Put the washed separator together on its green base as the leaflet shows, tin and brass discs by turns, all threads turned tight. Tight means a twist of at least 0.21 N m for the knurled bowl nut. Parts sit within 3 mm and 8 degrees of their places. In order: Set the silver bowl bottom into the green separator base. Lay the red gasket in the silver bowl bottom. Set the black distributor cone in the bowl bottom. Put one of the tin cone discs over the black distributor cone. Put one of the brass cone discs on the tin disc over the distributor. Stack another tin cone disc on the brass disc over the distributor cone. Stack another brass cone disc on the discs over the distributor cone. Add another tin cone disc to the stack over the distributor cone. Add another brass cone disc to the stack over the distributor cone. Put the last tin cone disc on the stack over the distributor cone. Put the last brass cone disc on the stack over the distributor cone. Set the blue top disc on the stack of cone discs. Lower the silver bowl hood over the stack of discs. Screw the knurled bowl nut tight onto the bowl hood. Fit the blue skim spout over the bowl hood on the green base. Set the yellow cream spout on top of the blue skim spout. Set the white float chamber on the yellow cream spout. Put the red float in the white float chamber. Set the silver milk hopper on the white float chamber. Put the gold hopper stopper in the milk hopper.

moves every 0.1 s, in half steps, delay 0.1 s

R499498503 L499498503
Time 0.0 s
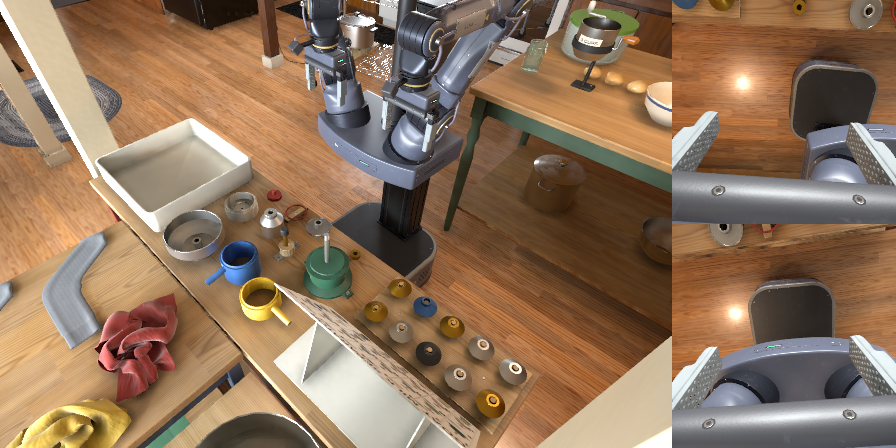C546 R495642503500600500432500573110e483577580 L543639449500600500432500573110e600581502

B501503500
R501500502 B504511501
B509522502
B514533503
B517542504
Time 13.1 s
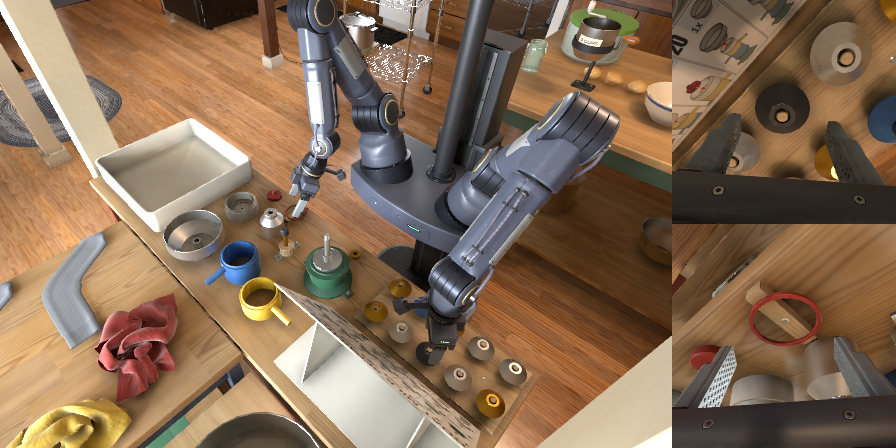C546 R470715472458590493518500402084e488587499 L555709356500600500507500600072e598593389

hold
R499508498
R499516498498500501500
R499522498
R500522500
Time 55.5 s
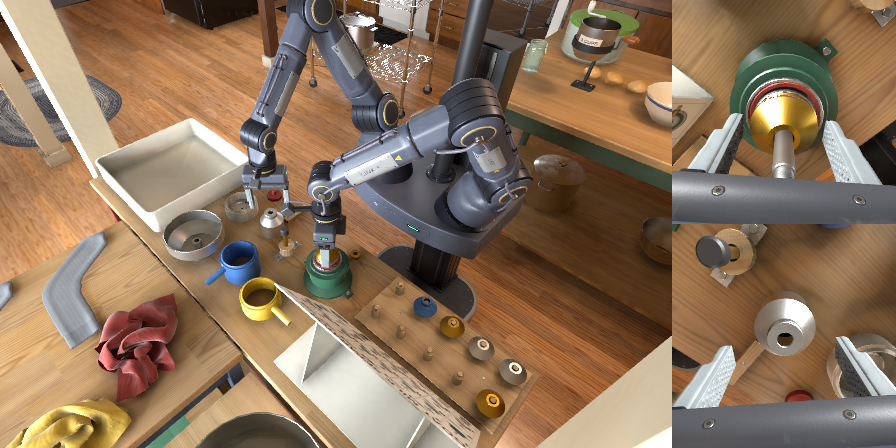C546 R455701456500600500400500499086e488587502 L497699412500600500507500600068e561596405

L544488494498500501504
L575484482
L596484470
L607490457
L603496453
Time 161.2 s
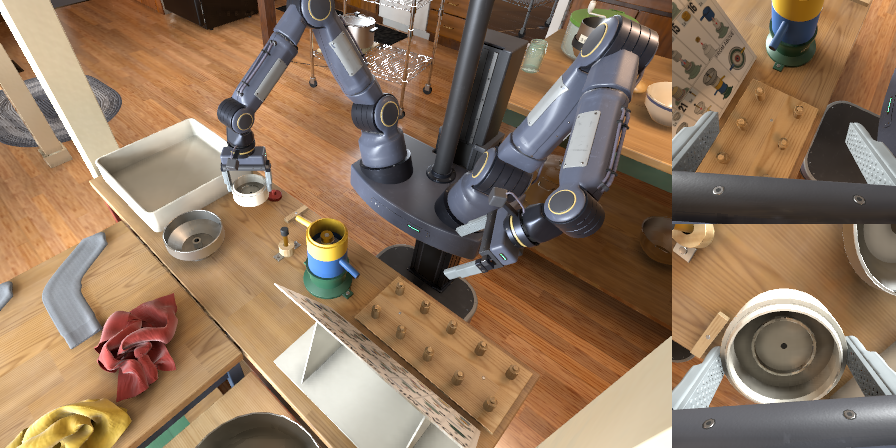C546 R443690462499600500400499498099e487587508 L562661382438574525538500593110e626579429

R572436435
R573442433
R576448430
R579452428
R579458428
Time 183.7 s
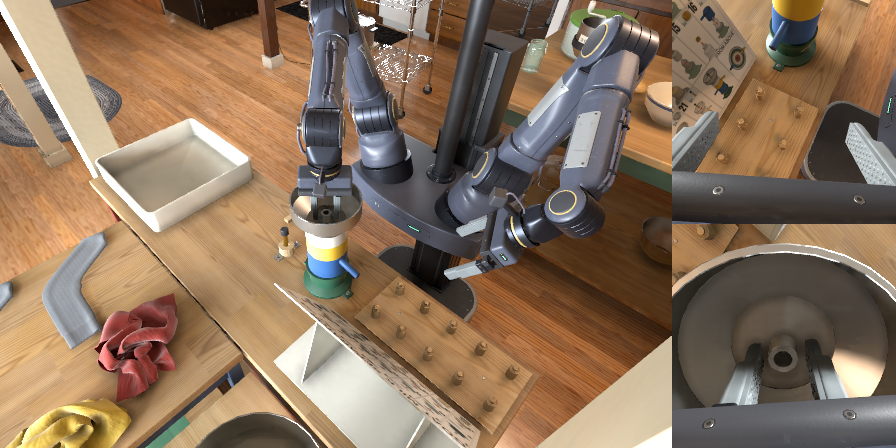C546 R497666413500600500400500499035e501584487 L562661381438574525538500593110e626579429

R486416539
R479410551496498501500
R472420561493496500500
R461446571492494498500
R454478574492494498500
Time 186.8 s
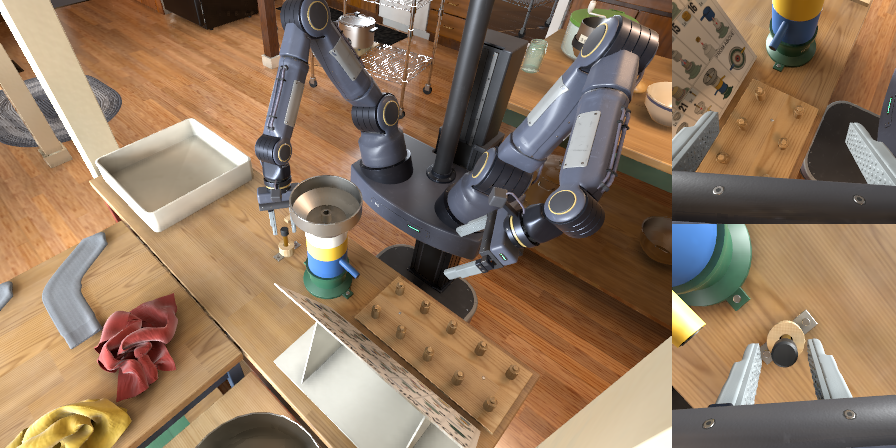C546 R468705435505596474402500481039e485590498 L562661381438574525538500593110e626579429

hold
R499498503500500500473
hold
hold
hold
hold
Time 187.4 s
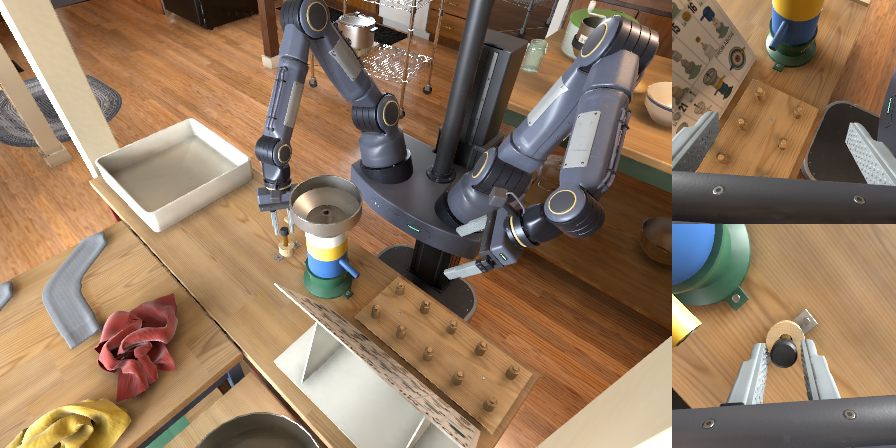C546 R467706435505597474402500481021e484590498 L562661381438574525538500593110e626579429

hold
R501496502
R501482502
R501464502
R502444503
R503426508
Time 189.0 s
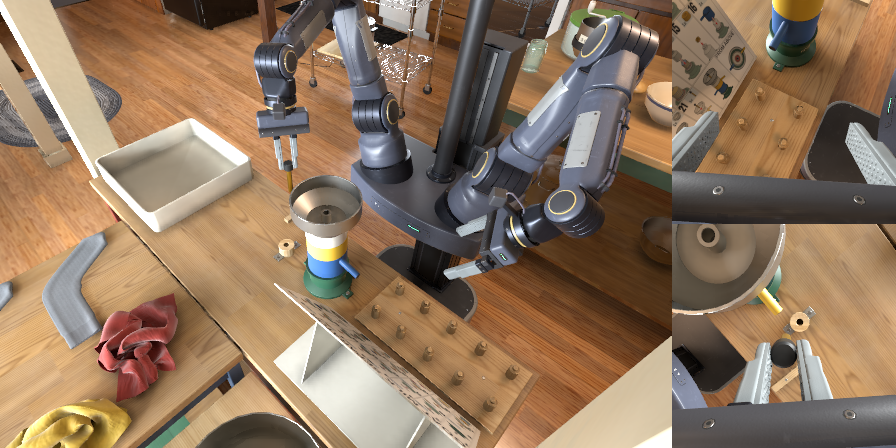C546 R475649437505597474402500481021e504580523 L562661381438574525538500593110e626579429

R546406465
R553422453
R557462441
R557500431
R551544430500500500500
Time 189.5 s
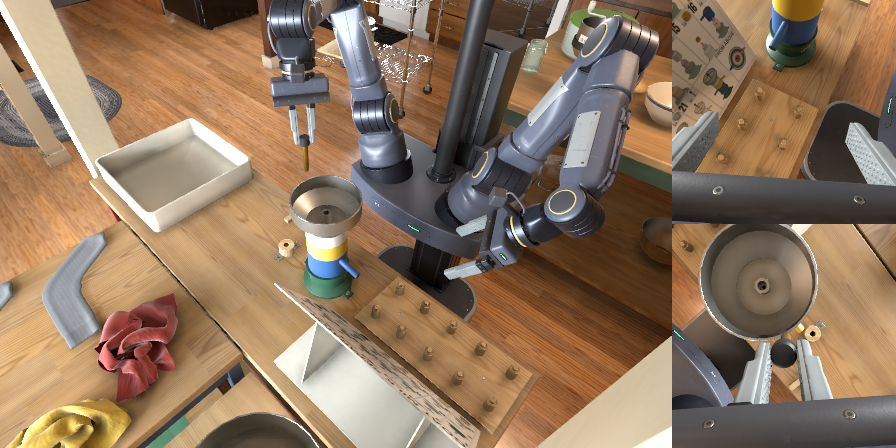C546 R487627427505597474402500481021e504579517 L562661381438574525538500593110e626579429

R542568437
R527566455
R517548471
R508526487
hold
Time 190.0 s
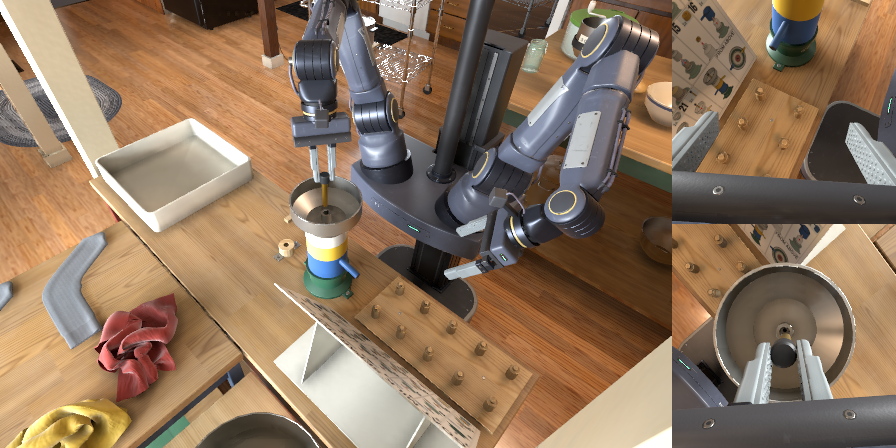C546 R497641412505597475402500481021e502580505 L562661381438574525538500593110e626579429

hold
hold
hold
R501510504
R501522504
R501530504
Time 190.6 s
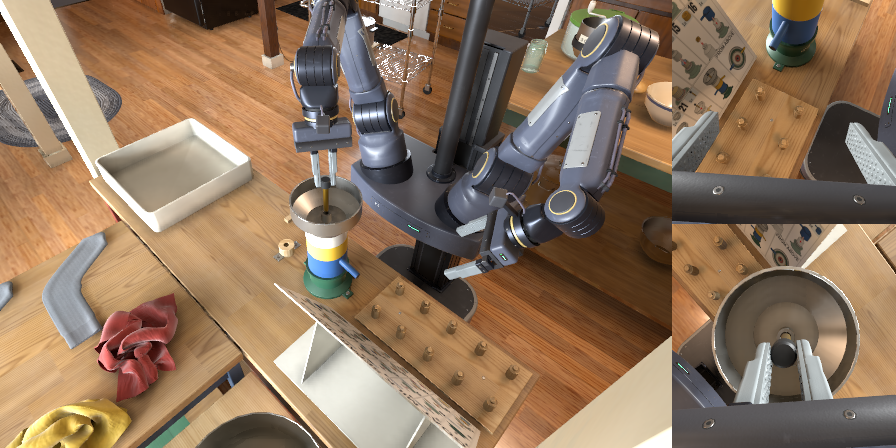C546 R497643412505597475402500481021e501580505 L562661381438574525538500593110e626579429

R499530503
R499526503
R502518503
hold
R502504503
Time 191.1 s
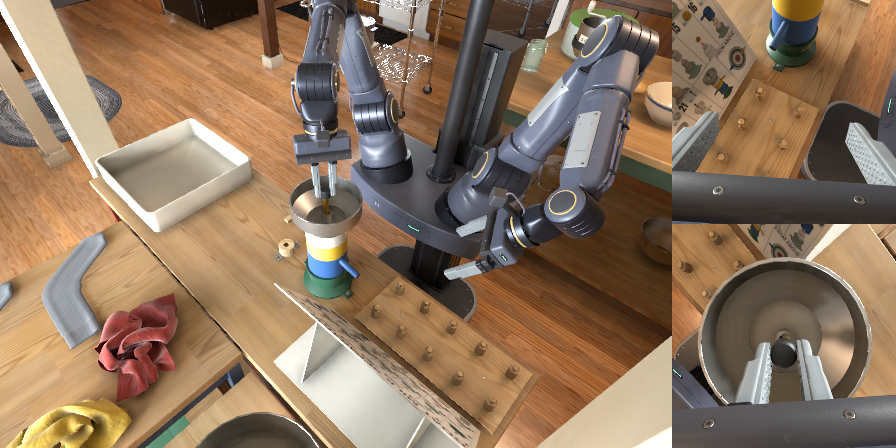C546 R497650412505597474402500481021e501580504 L562661381438574525538500593110e626579429

hold
hold
R501504502500500500513
hold
hold
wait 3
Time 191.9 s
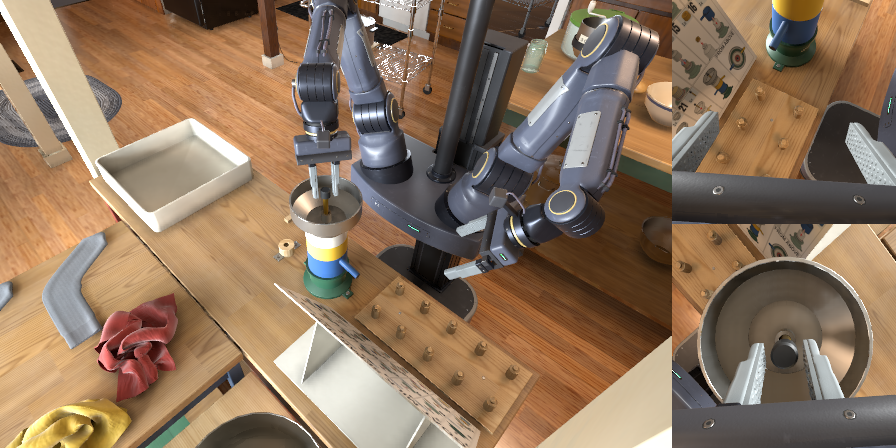C546 R497650412505597474402500481034e501581504 L562661381438574525538500593110e626579429

R500492510
R499480520
R496464537
R492446555503500501500
R489432568510502500540
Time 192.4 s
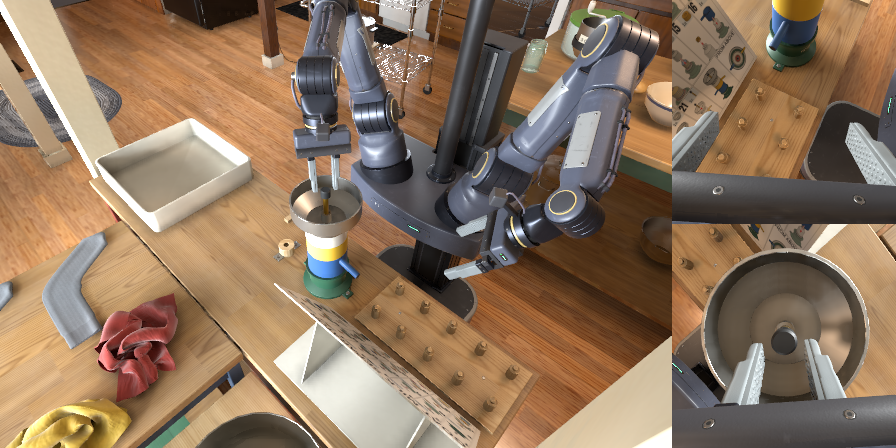C546 R497647416505596474402500481034e502580508 L562661381438574525538500593110e626579429

R490426577518506502540
R492428579524508503540
R493430581525510505540
R494444572525508505540
R496464554521506502540
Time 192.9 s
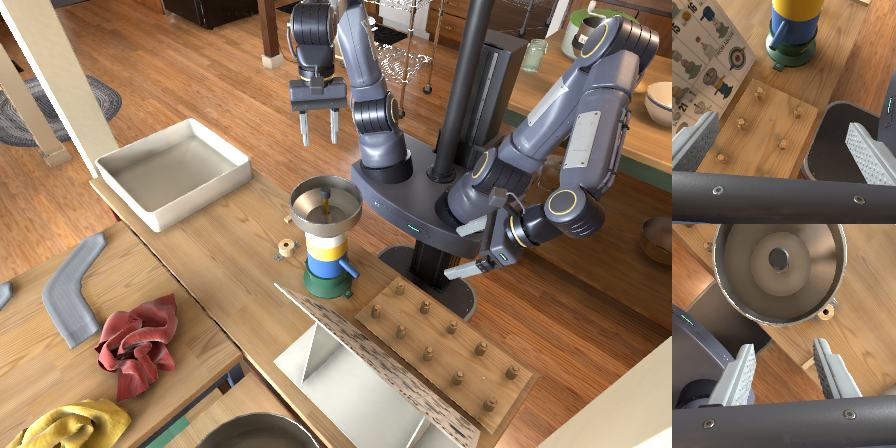C546 R494629434502599489401500487056e505579518 L562661381438574525538500593110e626579429

R498482536516504501539
hold
hold
hold
hold
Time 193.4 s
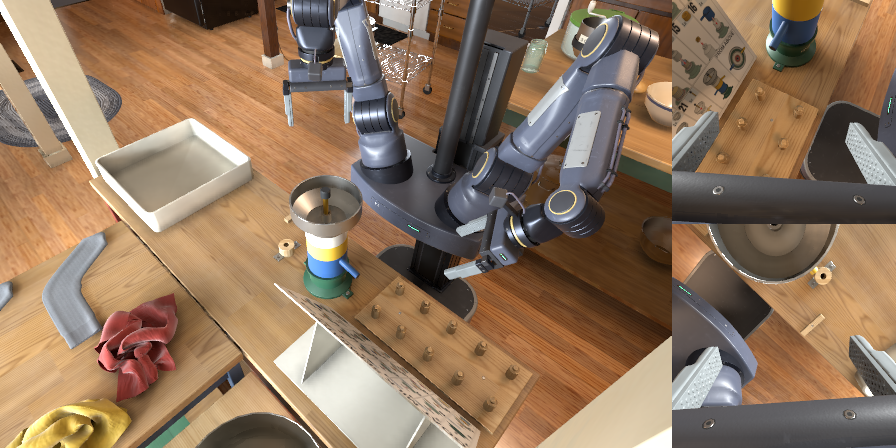C546 R493624442500600499401500490110e505579519 L562661381438574525538500593110e626579429

hold
hold
hold
hold
hold
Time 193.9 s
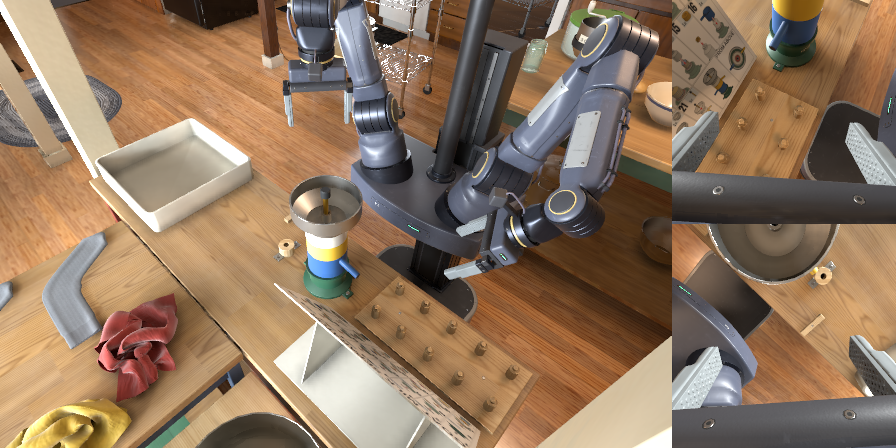C546 R493624442500600499401500490110e505579519 L562661381438574525538500593110e626579429

hold
hold
hold
hold
hold
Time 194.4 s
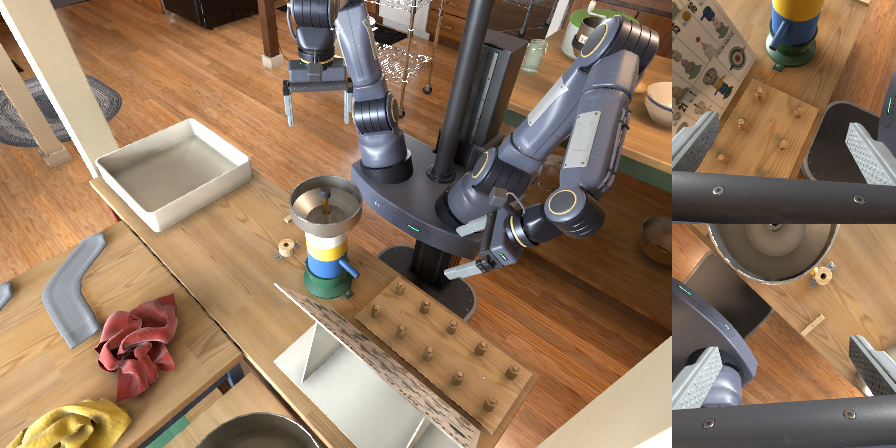C546 R493624442500600499401500490110e505579519 L562661381438574525538500593110e626579429

done
